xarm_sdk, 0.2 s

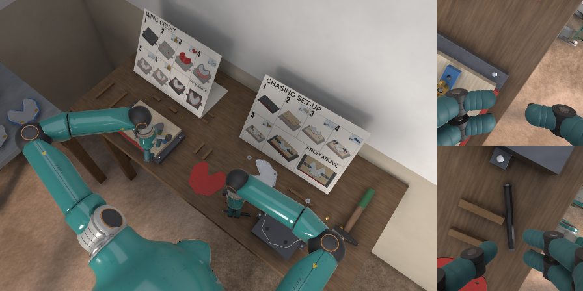R 380 45 91, 0 0 -100, -88 -47 0, 24, tips 0 -21 146, 12 20 147, -12 20 146. L 347 399 140, 1 0 -100, -88 -48 -1, 24, tips 0 21 129, 12 -20 131, -12 -20 131. Base. Camera 61 -163 1266, 35 31 -88, 62 -78 -2
right.set_servo_cartesian([379.9, 44.9, 90.9, 180.0, 0.3, -61.8])
right.set_gripper_position(162)
right.move_thumb(0.0, -21.0, 145.6)
right.move_index(11.5, 20.2, 146.5)
right.move_middle(-11.5, 20.1, 146.4)
left.set_servo_cartesian([347.3, 399.1, 140.3, -179.4, -0.1, -61.2])
left.set_gripper_position(164)
left.move_thumb(0.0, 21.4, 129.3)
left.move_index(11.5, -20.1, 130.7)
left.move_middle(-11.5, -20.0, 130.7)
base.move(0.0, 0.0, 0.0)

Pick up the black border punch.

right.set_servo_cartesian([373.3, 55.8, 53.3, 180.0, 0.3, -61.2])
right.move_thumb(0.0, -21.3, 145.6)
right.move_index(11.5, 20.1, 146.6)
right.move_middle(-11.5, 20.0, 146.9)
left.set_servo_cartesian([347.4, 399.3, 140.2, -179.4, -0.1, -61.2])
left.set_gripper_position(166)
left.move_thumb(0.0, 21.5, 129.2)
left.move_index(11.5, -20.4, 130.8)
left.move_middle(-11.5, -20.1, 130.4)
base.move(0.1, 0.2, 0.0)
